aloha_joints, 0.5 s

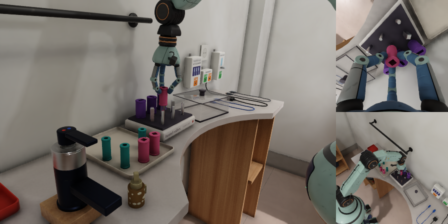R joints -6 34 87 -1 49 -22, 556 56 149, 5 1 -100, 88 47 5, 26, tips 0 -20 147, 19 11 146, -18 11 146. Torso joints 284. Base. Camera -18 639 350, 65 -69 -33, -72 -70 4
[-0.097, 0.595, 1.522, -0.010, 0.847, -0.387, 0.18, 0.000, -0.020, 0.147, 0.019, 0.011, 0.146, -0.018, 0.011, 0.146, 0.284, 0.000, 0.000, 0.000]

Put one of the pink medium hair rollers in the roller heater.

[-0.094, 0.656, 1.540, -0.010, 0.767, -0.389, 0.08, 0.000, -0.007, 0.141, 0.003, 0.002, 0.138, -0.002, 0.002, 0.138, 0.284, 0.000, 0.000, 0.000]
